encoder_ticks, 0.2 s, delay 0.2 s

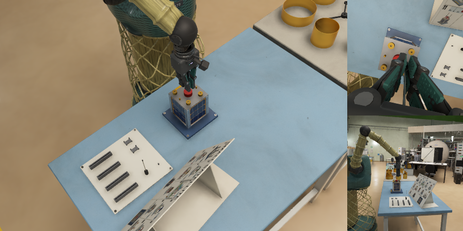R joints 157 21 18 117 -34 -51 22, 637 -205 1114, 1 -1 -100, 18 -98 1, 7. Torso joints 635. Base. Camera 1339 -561 2056, -53 22 -82, 49 87 -8
3838,2283,2250,3376,1659,1470,2299,7,635,0,0,2048

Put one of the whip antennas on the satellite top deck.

3822,2236,2279,3423,1674,1532,2352,0,634,0,0,2048
